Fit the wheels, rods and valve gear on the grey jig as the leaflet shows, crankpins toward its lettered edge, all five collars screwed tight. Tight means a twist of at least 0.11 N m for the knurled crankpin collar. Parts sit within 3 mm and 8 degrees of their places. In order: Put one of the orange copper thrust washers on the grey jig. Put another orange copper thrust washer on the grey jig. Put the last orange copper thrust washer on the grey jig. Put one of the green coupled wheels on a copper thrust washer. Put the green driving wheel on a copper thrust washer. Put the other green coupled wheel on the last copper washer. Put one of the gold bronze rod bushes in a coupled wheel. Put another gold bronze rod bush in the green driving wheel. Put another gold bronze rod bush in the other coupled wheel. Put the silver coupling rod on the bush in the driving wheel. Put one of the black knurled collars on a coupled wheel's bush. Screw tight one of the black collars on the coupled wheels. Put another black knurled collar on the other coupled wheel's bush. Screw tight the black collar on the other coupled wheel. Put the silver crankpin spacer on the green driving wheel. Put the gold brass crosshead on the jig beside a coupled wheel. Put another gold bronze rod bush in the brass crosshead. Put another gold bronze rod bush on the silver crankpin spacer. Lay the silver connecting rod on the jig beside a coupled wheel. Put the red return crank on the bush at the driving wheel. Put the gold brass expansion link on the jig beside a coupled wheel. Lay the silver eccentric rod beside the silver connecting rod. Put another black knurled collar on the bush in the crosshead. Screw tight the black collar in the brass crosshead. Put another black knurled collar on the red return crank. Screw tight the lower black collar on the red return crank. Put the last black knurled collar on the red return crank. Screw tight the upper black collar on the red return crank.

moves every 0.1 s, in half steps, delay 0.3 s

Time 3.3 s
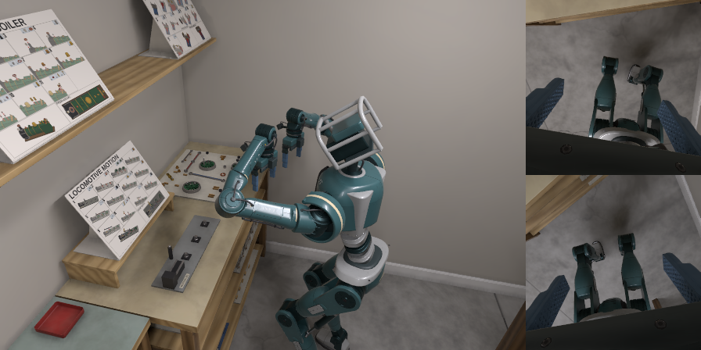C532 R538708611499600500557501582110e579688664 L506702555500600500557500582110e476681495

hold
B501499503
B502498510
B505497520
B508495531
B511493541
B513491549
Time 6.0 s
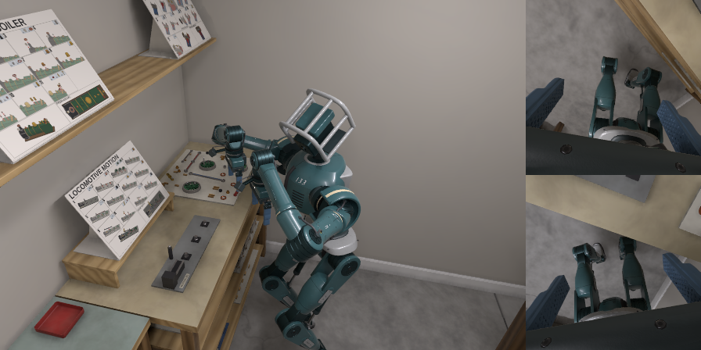C532 R476708567500600499467501594110e459688632 L503702508500600500467500594110e533681449

hold
hold
hold
R499502504 L501502496
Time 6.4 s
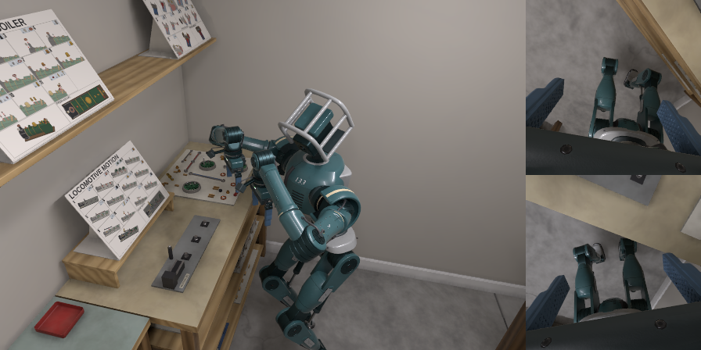C532 R475708565499600499465501594110e456688630 L503701507500600500466500594110e535681448

R495514519e508494533 L506510479500498500500e524502486
R489528541500500500460e515488566 L511518457e553502471
R482542566500502500460e527490598 L520528433500494500500e585504461
R477554585500502500460e541494617 L525536414500492500500e600516458
R476564597500502500460e554504624 L531546399500488500500e606540458
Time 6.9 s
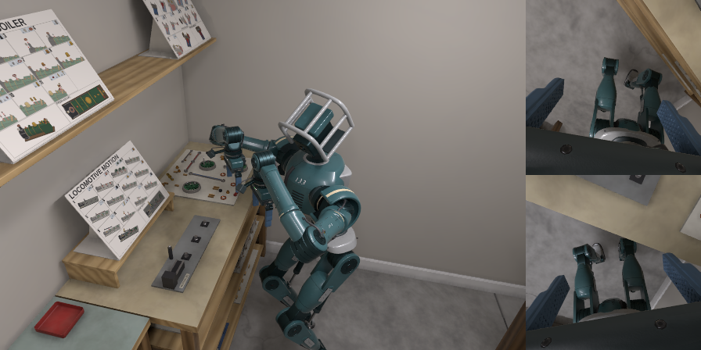C532 R475710567499600499465500594110e457688632 L503702505500600500465500594110e537682447

R475566601500502500460e558526615 L536552396500486500500e607554464
R475566601501504498460e559544603 L543560400500484500500e610558476
R473568602501504498467 L547566403498482499500e614554485
R473568600502504501500 L552570413498482499500
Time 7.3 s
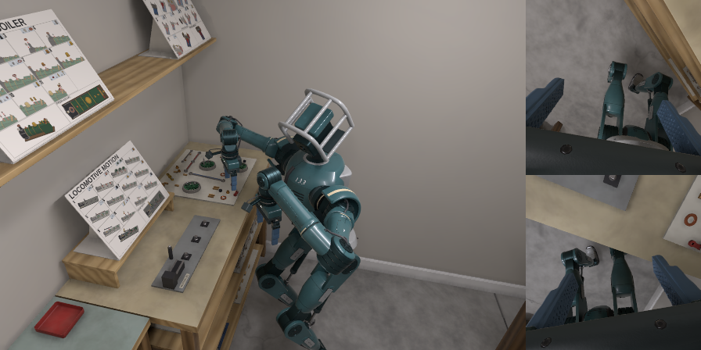C532 R470720583499600499466501594083e464687655 L509710489500600500460500592110e557686439

R476570599502504501500 L559576420498482499500
R478570591 L566584433500482500500
R480570582502502501500 L569588444498482499500
R482568566502502501500 L573592458498482499500
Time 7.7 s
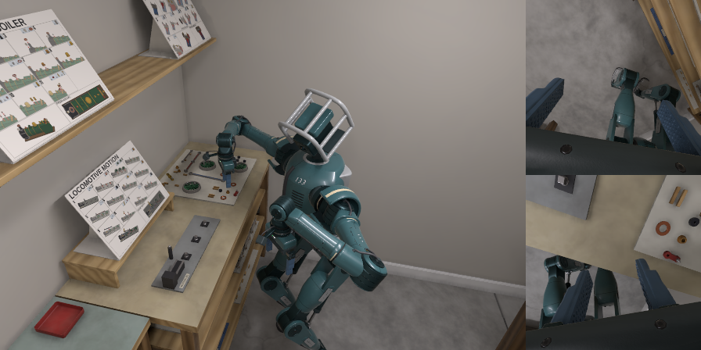C532 R464735604500600499469501595047e478697676 L519723469500600500449500586110e580697436

R486566552 L575594468500482500500
R490562537500502500500e522508512 L577596481500484500500e602518558
R496554524e518506509 L575592491500486500500e589514561
R497544512 L568582502500490500500
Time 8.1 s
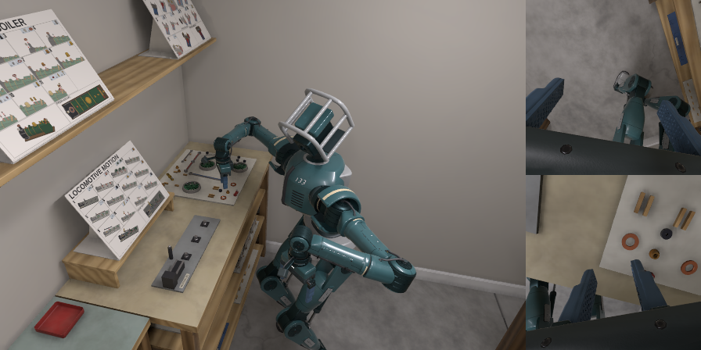C532 R459751622500600500471500596041e495704689 L535744456500600500437500578110e611705446

R499532504 L559568505498492499500
R500522500 L544552508
R500510500 L528534505500498500500
R498504499 L515518504
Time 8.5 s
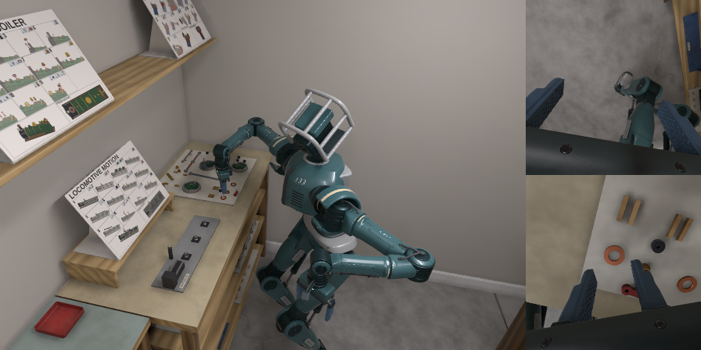C532 R458761627500600500471500596041e498704690 L549761455500600501431499572110e624707456

R500502500
L500500500
R500500500
hold
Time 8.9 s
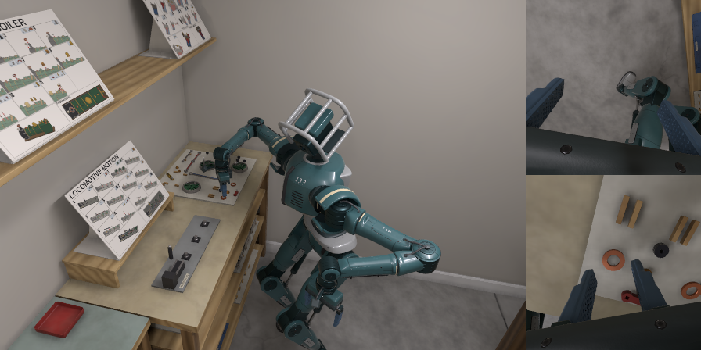C532 R458764627500600500471500596041e497705690 L555769456500600500429500571110e630705462

hold
R498518499
R498534501501502502500
R498538501
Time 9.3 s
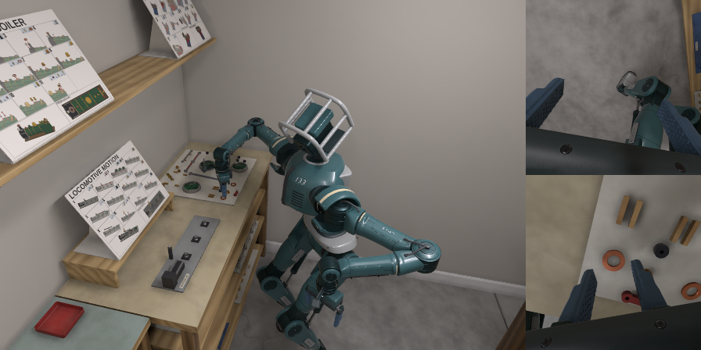C532 R458764627500600500472500596041e497705690 L555769456500600500429500571110e630705462

R500530500
R500516500
R502506501
hold
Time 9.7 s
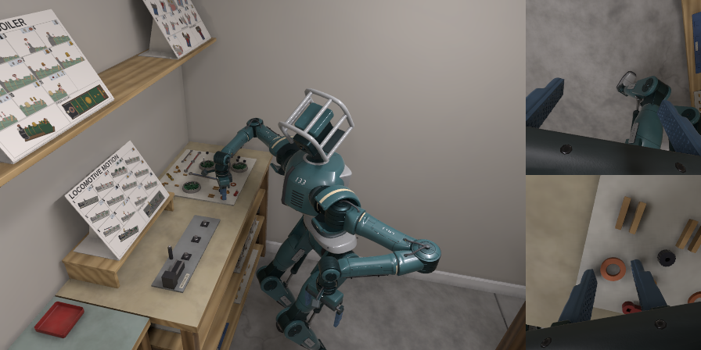C532 R457770627499600500472499596041e497705690 L555769456500600500429500570110e630705462

R500500500500500500475
hold
hold
hold
hold
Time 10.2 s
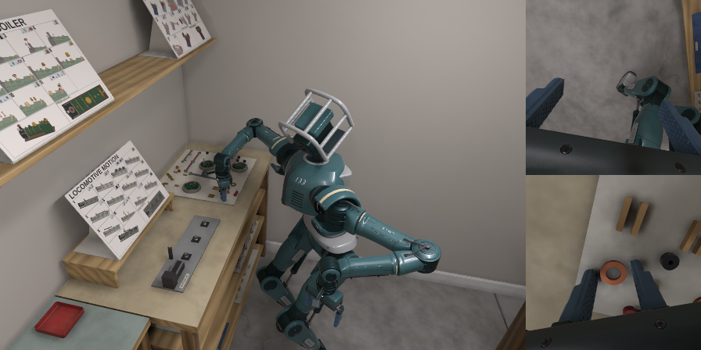C532 R457772627499600500472499596036e497706690 L555769456500600500429500570110e630705462

hold
R500494500
R499484498
R494462482
R488442461
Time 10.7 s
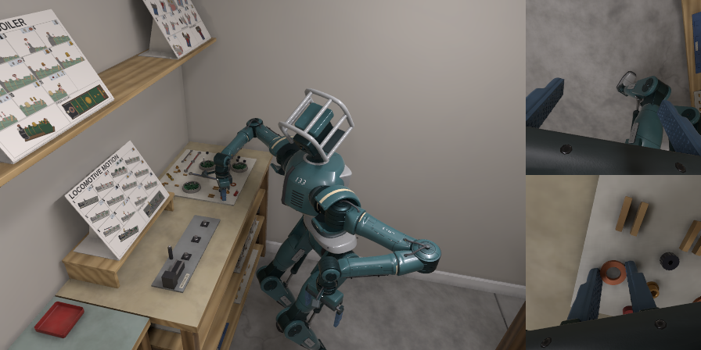C532 R457771627499600500472499596029e497706690 L555769456500600500429500570110e630705462

R475448425
R464466393
R459486373
R462496372
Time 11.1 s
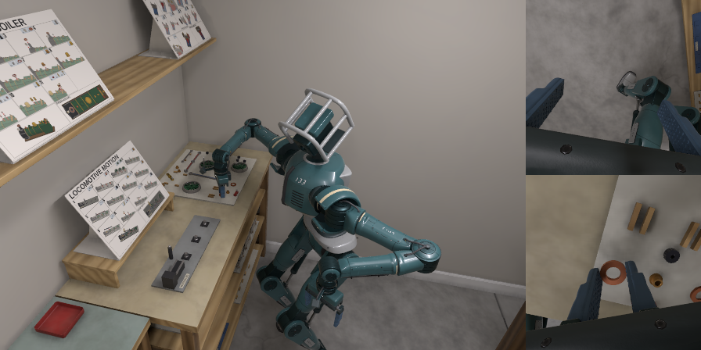C532 R456763622499600500473499596029e493705688 L555769456500600500429500570110e630705462

R462502372e408498388
R460502369e420496381
R458502371e435498381
R459502373
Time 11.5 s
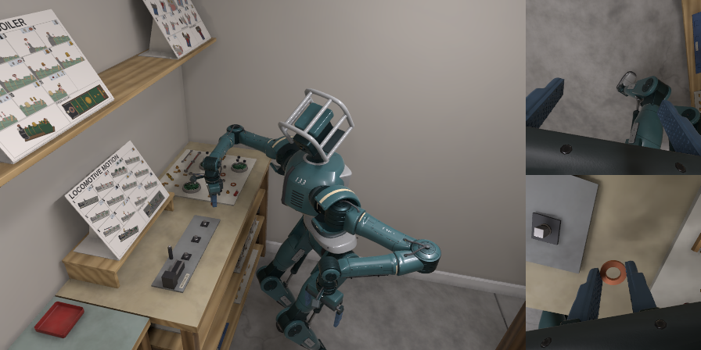C532 R448760595500600501472499596029e472706670 L555769456500600500429500570110e630705462

R458502371
R460502371499498502500
R461502376
R461502382
